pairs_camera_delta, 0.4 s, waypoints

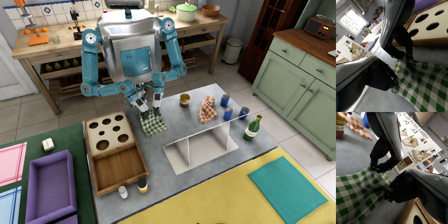R -153 28 1140, -2 69 73, 76 48 -43, 0, tips 16 41 125, 21 58 125, 4 53 126. L -74 2 1168, -1 69 73, 0 -73 69, 0, tips 16 -42 124, 22 -58 125, 4 -53 126. Base. Camera 928, 2 -69 -73

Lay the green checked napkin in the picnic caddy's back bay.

R: position x=-9 y=-62 z=-90 rotation rx=-3.5 ry=-2.0 rz=-4.5 thumb thumb_x=+0 thumb_y=+14 thumb_z=-5 index index_x=+0 index_y=-7 index_z=-2 middle middle_x=+0 middle_y=-7 middle_z=-3 | L: position x=-10 y=-65 z=-89 rotation rx=-3.0 ry=+0.4 rz=-2.5 grip=+1 thumb thumb_x=+1 thumb_y=-13 thumb_z=-5 index index_x=-1 index_y=+8 index_z=-3 middle middle_x=+1 middle_y=+6 middle_z=-3 | base forward=+0 left=+0 turn_left=+0.0
